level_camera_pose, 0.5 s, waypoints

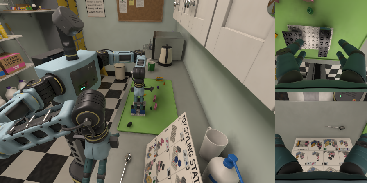R -105 414 223, 0 100 0, 12 0 99, 112, tips 19 -95 113, 19 94 113, -19 94 113, -19 -94 113. L 8 549 690, 0 100 0, -3 0 -100, 86, tips 19 50 131, 19 -51 131, -19 -51 131, -19 52 132. Base. Camera 636, 0 55 83, 100 0 0
R474603306500600500512500599112t500500500i500500500m500500500r500500500 L502637423500600500497500400086t500500500i500500500m500500500r500500500 B500500500

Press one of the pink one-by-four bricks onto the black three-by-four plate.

L510637432500600500531500405046t500477500i500520500m500522500r500480500
